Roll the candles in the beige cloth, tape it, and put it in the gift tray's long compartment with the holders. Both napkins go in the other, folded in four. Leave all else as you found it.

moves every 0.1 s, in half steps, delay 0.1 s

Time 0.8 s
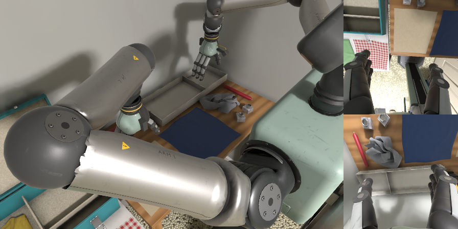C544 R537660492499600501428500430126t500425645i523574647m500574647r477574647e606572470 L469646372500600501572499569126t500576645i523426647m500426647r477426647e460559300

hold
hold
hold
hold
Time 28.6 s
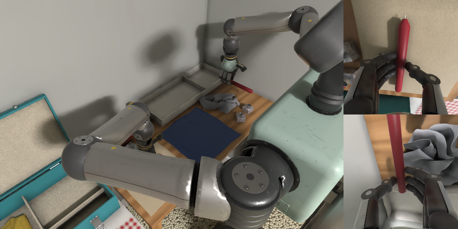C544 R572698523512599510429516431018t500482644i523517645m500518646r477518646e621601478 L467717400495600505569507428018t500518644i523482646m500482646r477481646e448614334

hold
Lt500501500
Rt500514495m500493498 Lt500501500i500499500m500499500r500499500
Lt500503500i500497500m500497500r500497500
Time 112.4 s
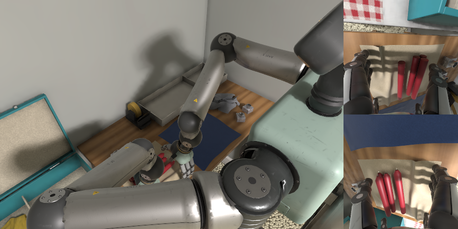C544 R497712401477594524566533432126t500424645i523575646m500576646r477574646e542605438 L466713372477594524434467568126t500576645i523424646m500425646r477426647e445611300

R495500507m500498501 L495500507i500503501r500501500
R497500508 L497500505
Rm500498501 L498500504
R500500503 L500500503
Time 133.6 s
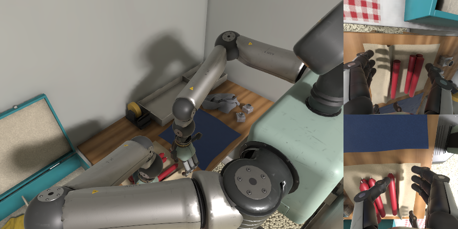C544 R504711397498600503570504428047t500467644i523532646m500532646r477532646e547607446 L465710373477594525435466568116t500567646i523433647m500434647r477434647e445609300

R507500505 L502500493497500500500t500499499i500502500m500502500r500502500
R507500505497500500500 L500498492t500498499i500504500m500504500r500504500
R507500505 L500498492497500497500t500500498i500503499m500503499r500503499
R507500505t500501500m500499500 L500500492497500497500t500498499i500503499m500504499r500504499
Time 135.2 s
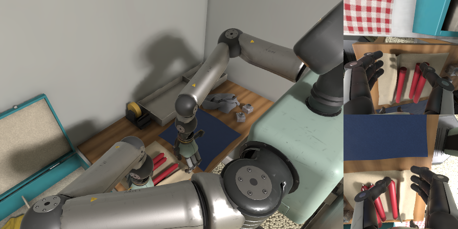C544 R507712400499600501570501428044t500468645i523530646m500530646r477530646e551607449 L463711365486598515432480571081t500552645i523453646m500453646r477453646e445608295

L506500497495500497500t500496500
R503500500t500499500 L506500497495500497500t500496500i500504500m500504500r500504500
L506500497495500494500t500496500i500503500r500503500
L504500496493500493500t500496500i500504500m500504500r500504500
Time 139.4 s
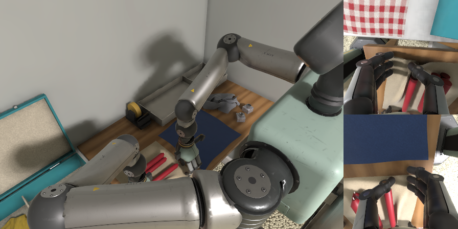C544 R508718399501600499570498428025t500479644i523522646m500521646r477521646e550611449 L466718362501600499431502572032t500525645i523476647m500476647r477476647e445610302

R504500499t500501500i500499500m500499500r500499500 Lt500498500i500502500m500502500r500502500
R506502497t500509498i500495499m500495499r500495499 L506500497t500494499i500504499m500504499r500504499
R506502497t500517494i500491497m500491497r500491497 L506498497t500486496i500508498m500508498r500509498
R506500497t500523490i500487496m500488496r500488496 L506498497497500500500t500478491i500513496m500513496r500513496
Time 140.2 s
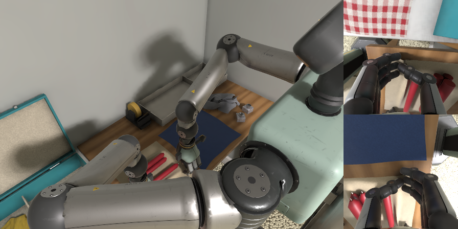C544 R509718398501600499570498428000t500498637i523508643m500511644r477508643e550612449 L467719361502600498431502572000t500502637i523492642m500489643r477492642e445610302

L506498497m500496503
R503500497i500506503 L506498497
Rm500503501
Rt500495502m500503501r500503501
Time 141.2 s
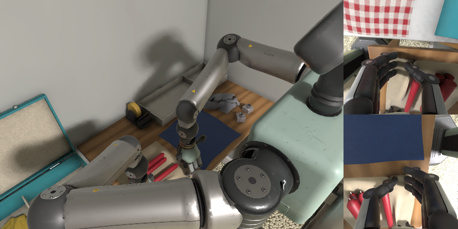C544 R510718398502600498570497428012t500485644i523514646m500515647r477515647e550611449 L468718360502600498431502572014t500516644i523485646m500485647r477485646e445610301

R501494501501502501500t500493502i500502500m500501500r500501500 L503492500500498500500t500505501i500498500m500499500r500498500e500490503
R504488502t500494501r500501500 L503484500501498501500t500502500
R506482500501502501500t500497500i500502500m500501500 L503478500501498501500i500498500m500498500r500498500
R504478502503504503500t500501499m500502500r500502500 L501478499501496501500m500499500
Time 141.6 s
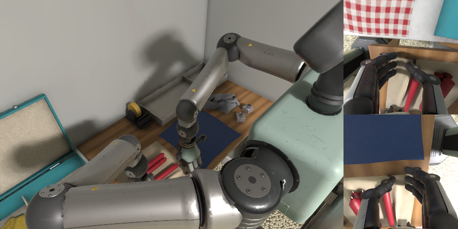C544 R510716398502600499569498428019t500479646i523516646m500516647r477516647e550610449 L468717360501600499430502571019t500520645i523483646m500483647r477483646e445609301

R501478501i500502500 L501480499501496501500t500501500i500498500m500498500r500498500
R503482500501506501500t500501499i500502500m500503500r500503500 L504484499501494501500m500498500
R504488502500510500500i500502500m500502500r500502500 L504488499501492501500i500498500m500498500r500498500
R504490502500514500500t500498500i500503500m500503500r500503500 L504490499499486501500t500503500i500497500m500497500r500497500
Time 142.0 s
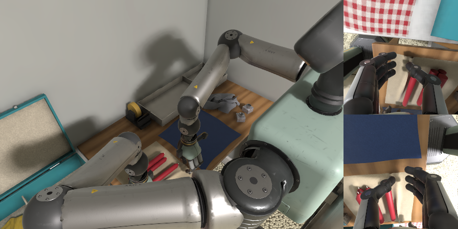C544 R510712398500600500567500426021t500480645i523518646m500518647r477518647e551608450 L468713360501600500428500569021t500520645i523482646m500482646r477482646e445607299

R506490500500520500500t500499500i500502500m500501500r500501500 L506490500499480501500t500502500i500498500m500498500r500498500
R506490500500526500500t500496500i500504500m500504500r500504500 L506490500500474500500t500504500i500496500m500496500r500496500
R506492500500530500500t500498500i500501500m500501500r500501500 L504490499500470500500t500501500i500499500m500498500r500499500
R507492499500532500500t500495500i500504500m500504500r500504500 L507492499500468500500t500504500i500496500m500496500r500496500
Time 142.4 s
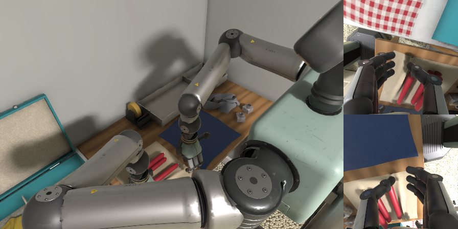C544 R511710398500600500555500417025t500478645i523521647m500520647r477520647e552608451 L469711360500600500419500558026t500523645i523479646m500479646r477479646e445607299

R507492499500534500500t500499500i500501500m500501500r500501500e503496503 L508494500500466500500t500502500i500499500m500499500r500499500
R506492500500536500500t500496500i500504500m500504500r500504500e500482497 L508494500500464500500t500505500i500496500m500496500r500496500e499500501
R506492500500538500500t500499500i500501500m500501500r500501500e500480500 L510492499500462500500t500501500i500499500m500499500r500499500
R507494499501538501500t500496500i500504500m500504500r500504500e501494501 L510494499500462500500t500504500i500496500m500496500r500496500
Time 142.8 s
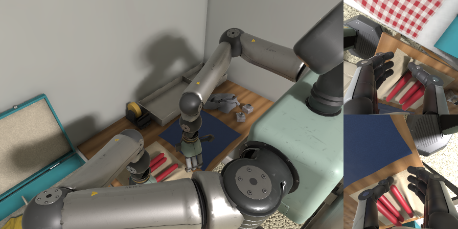C544 R512709398501600500532500405031t500475645i523523647m500523647r477523647e552607451 L470710360500600500406500535032t500526645i523476646m500476647r477476646e445607298

R508496500501536501500t500499500i500501500m500501500r500501500 L507496499500464500500t500501500i500499500m500499500r500499500
R508498500500534500500t500496500i500504500m500504500r500504500 L507496499499466501500t500504500i500495500m500496500r500495500
R506498500500532500500t500499500i500501500m500501500r500501500 L508496500499468501500t500501500i500499500m500499500r500499500
R507498499500532500500t500496500i500504500m500504500r500504500 L510500502500468500500t500504500i500496500m500496500r500496500
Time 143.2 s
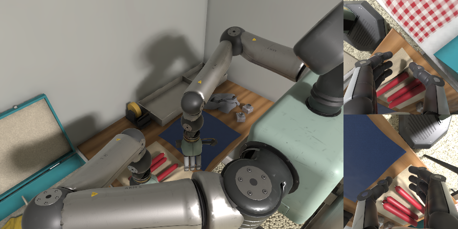C544 R513708398500600500505500400036t500473645i523526647m500526647r477526647e553607452 L471709360500600500400500508037t500528645i523473646m500473647r477473647e445607298

R507498499500532500500t500499500i500501500m500501500r500501500 L510502502500468500500t500501500i500499500m500499500r500499500
R508500500500534500500t500496500i500504500m500504500r500504500e500492500 L511502501500466500500t500504500i500496500m500496500r500496500e500498508
R510502499500534500500t500499500i500501500m500501500r500501500e499478499 L511504501500466500500t500501500i500499500m500499500r500499500
R510502499500534500500t500496500i500504500m500504500r500504500e500490500 L510504502500466500500t500504500i500497500m500497500r500497500
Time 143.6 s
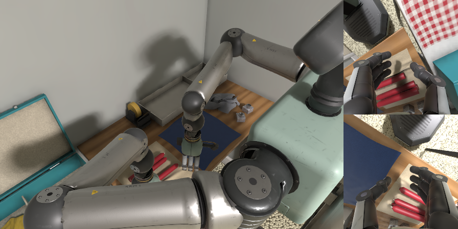C544 R514708398500600500480500402041t500470645i523529647m500529647r477529647e553607452 L473710360500600500401500483042t500531645i523470647m500471647r477470647e445608300

R510502499500534500500t500499500i500501500m500501500r500501500 L511506503500466500500t500501500i500499500m500499500r500499500
R510502499500534500500t500496500i500503500m500503500r500503500 L514506504500466500500t500503500i500497500m500497500r500497500
R510504499500534500500t500499500i500501500m500501500r500501500 L513506502500466500500t500501500i500499500m500499500r500499500
R508504500501532501500t500496500i500503500m500503500r500503500 L511506503500468500500t500503500i500498500m500497500r500498500
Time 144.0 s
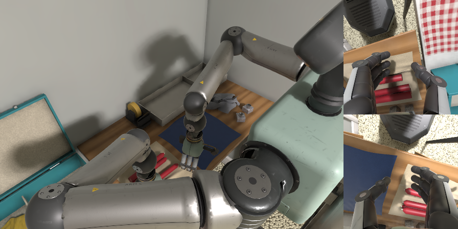C544 R515709398501600500458500409046t500468645i523531647m500531647r477531647e553607453 L474711361501600500408501461046t500533645i523468647m500469647r477468647e445609302

R508502500501528501500t500499500i500501500m500501500r500501500 L511508503500472500500t500502500i500499500m500499500r500499500
R508502500500526500500t500497500i500503500m500503500r500503500 L510506502500474503500t500503500i500498500m500498500r500498500
R507502499500522500500t500499500i500501500m500501500r500501500 L510504502500478503500t500501500
R507500499500518500500t500497500i500502500m500502500r500502500e500496500 L510504502500482500500t500502500i500498500m500498500r500498500
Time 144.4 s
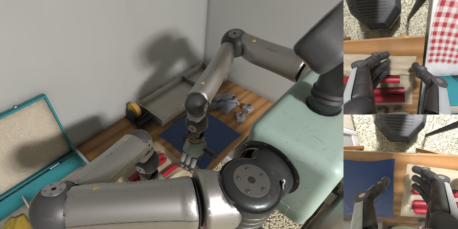C544 R517710398500600500436500423050t500465645i523533647m500533647r477533647e554609454 L477713362500600500421500439051t500535645i523467646m500467647r477467647e444611304

R507500499500514500500t500498500i500501500e497484497 L507502502500486500500
Rt500498500i500502500m500502500r500502500 L503500500500492500500t500502500i500498500m500498500r500498500
R503500500500502500500 L503500500
hold
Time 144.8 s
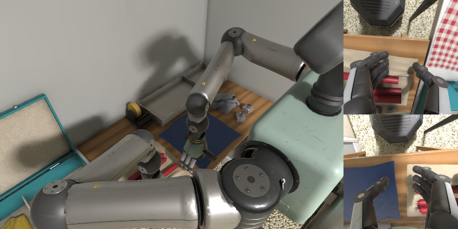C544 R517710398500600500429501430053t500464645i523535647m500535647r477535647e554608453 L478714362500600500428500431053t500536645i523465646m500465647r477465647e444611305

L503498500
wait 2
L503498500t500502500i500498500m500498500r500498500
L504498502501500499500
L503500503503500497500t500504500i500496500m500496500r500496500
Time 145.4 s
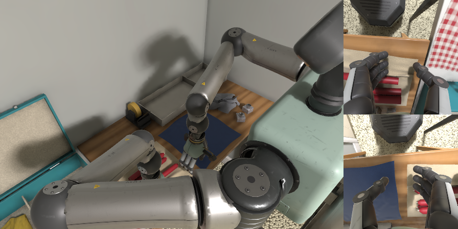C544 R517710398501600500428501430055t500463645i523536647m500536647r477536647e554608453 L478714362500600500428500431055t500537645i523464646m500464647r477464647e444611305

L503500503503500497500t500502500i500499500m500499500r500499500
L504500504503500497500t500504500i500496500m500496500r500496500
L504502504504500496500t500502500i500499500m500499500r500499500
L505502503504500496500t500505500i500496500m500495500r500496500
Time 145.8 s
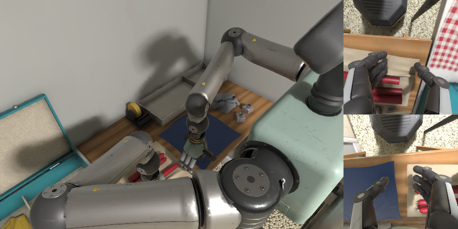C544 R517710398501600500428501430055t500463645i523536647m500536647r477536647e554608453 L478714363502600502428503431061t500540645i523461646m500461647r477461646e444612303

L504502502504500496500t500502500i500499500m500499500r500499500
L504502502t500505500i500496500m500496500r500496500
L503502503503500497500t500504500i500496500m500496500r500496500
L503504503i500496500r500496500
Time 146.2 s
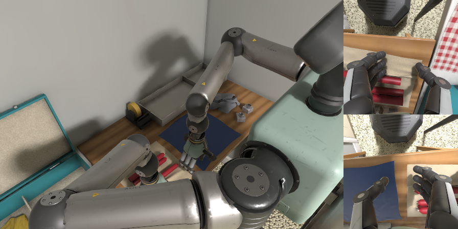C544 R517710398501600500428501430055t500463645i523536647m500536647r477536647e554608453 L478715363505600505428507431067t500543645i523459646m500458647r477459647e445613300

L501506499501500499500
L501506499501500499500
L501506499501500499500
L503506500501500499500
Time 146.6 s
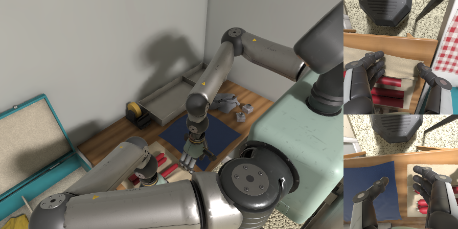C544 R517710398501600500428500430055t500463645i523536647m500536647r477536647e554608453 L478717364507600506428509431074t500546645i523455646m500455647r477455647e445614299

L503506500501500499500
hold
L503504500
Lt500501500
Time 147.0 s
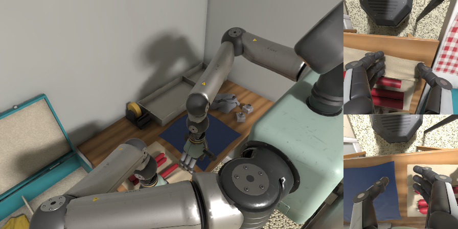C544 R517710398500600500428500430055t500463645i523536647m500536647r477536647e554608453 L478718364507600507428510431074t500547645i523455646m500455647r477455647e445614298

hold
hold
L504504502
L507504502
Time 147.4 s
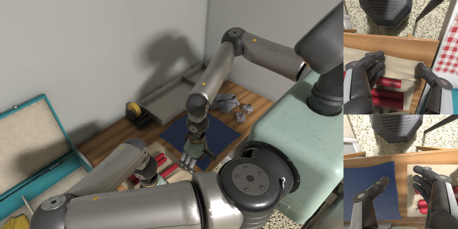C544 R517710398501600500428500430055t500463645i523536647m500536647r477536647e554608453 L478718364507600507428509431074t500547645i523455646m500455647r477455647e445614299

L510504505
L511502506
L514502509
L515502511t500497500
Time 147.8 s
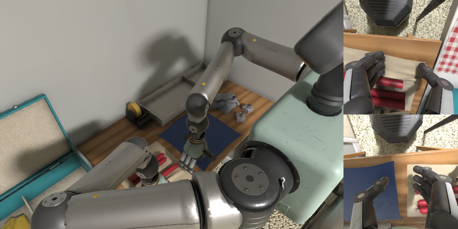C544 R517711398501600500428501430055t500463645i523536647m500536647r477536647e554608453 L479718365507600507428509431077t500550645i523455646m500455647r477455647e445614300

L515502511
L515502511t500496500
L515502511t500496501e498498513
L514502509t500495501
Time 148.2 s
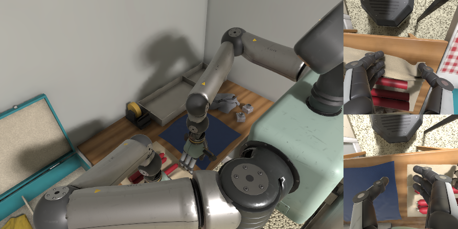C544 R517710398501600500428501430055t500463645i523536647m500536647r477536647e554608453 L482718367507600507428509431077t500549644i523455646m500455647r477455647e444615303

L509502508
L507502505
L507504502t500495500
hold
